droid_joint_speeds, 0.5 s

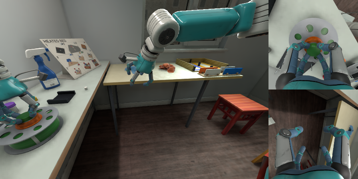R joints 54 65 -64 124 45 -74 135, 471 -262 1075, 53 1 -85, 42 -87 25, 74, tips 0 -44 123, 44 0 123, 0 44 122, -44 0 123. L joints 64 29 -60 73 -110 90 -64, 521 143 1019, -1 -1 -100, -43 -90 1, 29, tips 0 22 122, 20 0 122, 0 -21 121, -22 0 122. Torso joints 618. Base. Head -32 30. Camera 151 -48 1238, 74 -46 -50, -53 -85 0

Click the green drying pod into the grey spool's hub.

[0.00, 0.01, 0.00, 0.02, -0.01, 0.00, 0.01, 0.41, 0.000, 0.000, 0.000, 0.000, 0.000, 0.000, 0.000, 0.000, 0.000, 0.000, 0.000, 0.000, 0.03, 0.04, 0.02, 0.07, 0.03, 0.06, 0.04, 0.88, 0.000, 0.000, 0.000, 0.000, 0.000, 0.000, 0.000, 0.000, 0.000, 0.000, 0.000, 0.000, 0.001, 0.000, 0.000, 0.000, 0.00, 0.00]
